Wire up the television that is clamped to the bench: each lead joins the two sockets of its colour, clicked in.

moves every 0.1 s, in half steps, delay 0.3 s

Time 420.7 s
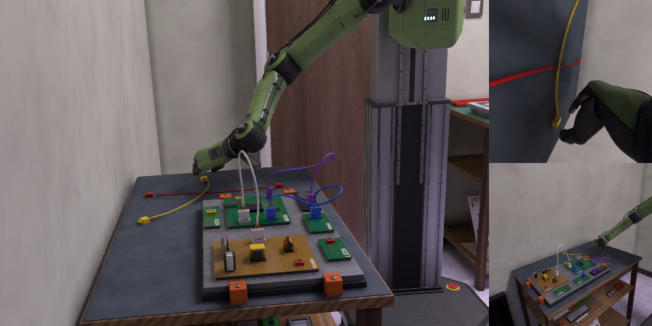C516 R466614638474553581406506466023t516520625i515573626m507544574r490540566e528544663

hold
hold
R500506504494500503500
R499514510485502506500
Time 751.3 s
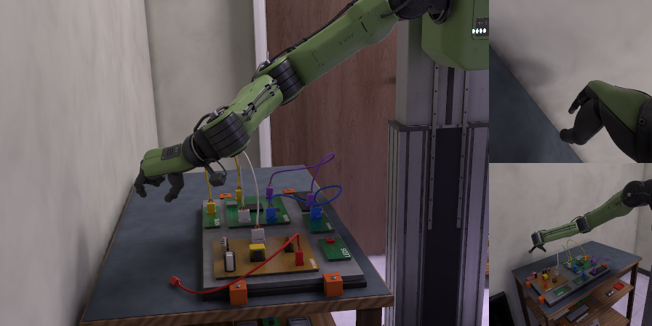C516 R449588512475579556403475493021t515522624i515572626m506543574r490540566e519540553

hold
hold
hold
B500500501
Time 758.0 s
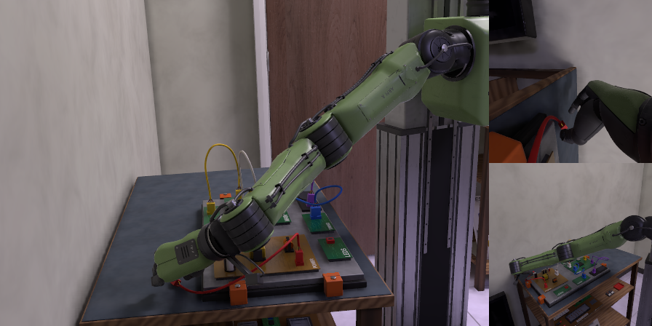C516 R462620476475564573406502466021t515522624i515572626m506543574r490540566e537566508

hold
R500502500
hold
hold
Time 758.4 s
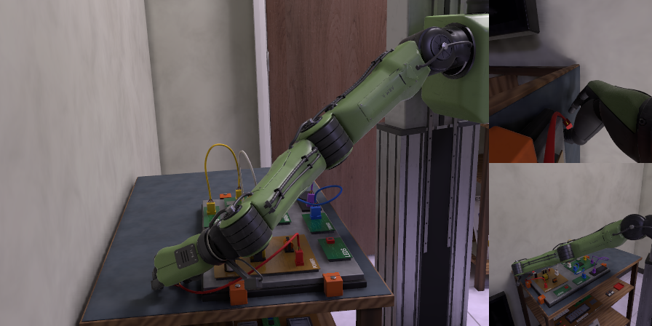C516 R462622478475564573406502466021t515522624i515572626m506543574r490540566e538566509

R500500502
R500498504i500499499
R500498504502500500500
hold
R500500500i500501500
Ri500501501
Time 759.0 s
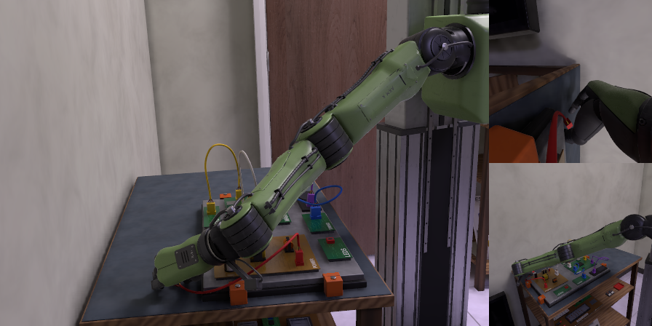C516 R462622478475563573406502466021t515522624i515571625m506543574r490540566e538566509

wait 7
Rt500505500i500494500
R500500498498500500500
Ri500493499
Rt500504500i501493499
hold
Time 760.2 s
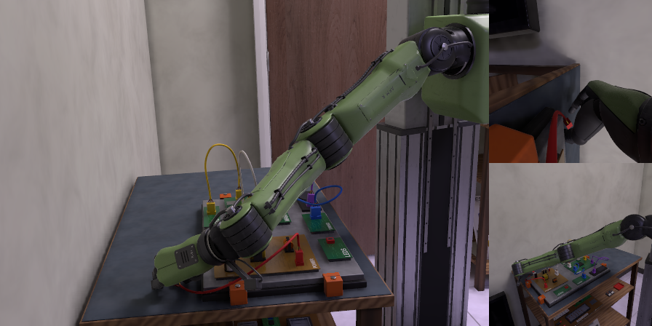C516 R462622478475563573406502466020t515523624i515571626m506543574r490540566e538566509

Rt500504500i500496500
Rt500504500i500496500
Ri500496500
Rt499504500i500496500
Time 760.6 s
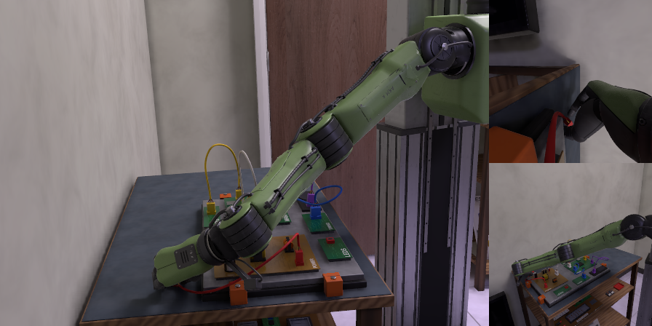C516 R462622478475564573406502466010t515529624i516564625m506543574r490540566e538566509

Rt500504500i501495500
Rt500504500i501494500
Rt500502499i500496499
Rt500506498i501492497m500500499r500500498
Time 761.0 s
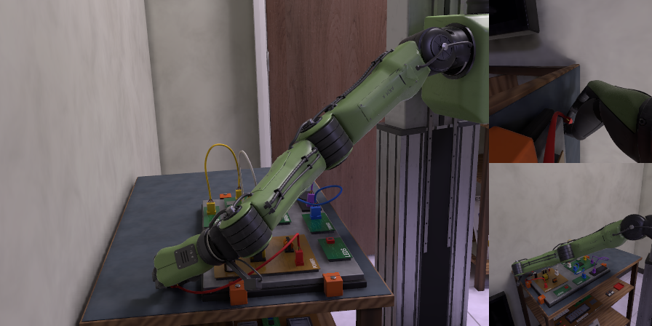C516 R462622478475564573406502466004t515533624i515560626m506543574r490540566e538566509

Rt501509497i502490496m500500497r500500497
Rt501505499i501494498r500500497
Rt501504499i501496498m500500497r500500497
Ri501495498m500500497r500500497
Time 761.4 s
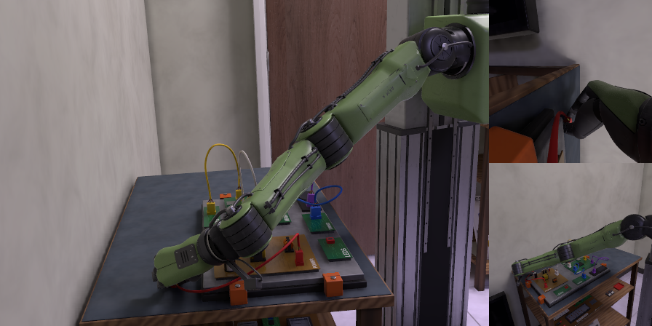C516 R462622478475564573406502466002t515534624i516558626m506543573r490540565e538566509

R500498500t500505498m500500497r500500497
R500496500502500500500t500506498i501494498m500500497r500501498
R500494500m500500497r500501498
R500494500m500501498
